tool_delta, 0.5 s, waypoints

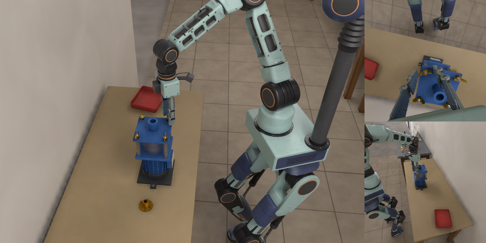R -53 941 1095, 1 100 1, 37 0 -93, 48. Base. Camera 1212, 0 66 75, 100 0 0

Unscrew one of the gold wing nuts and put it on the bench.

R500502499500500534505 B500500500
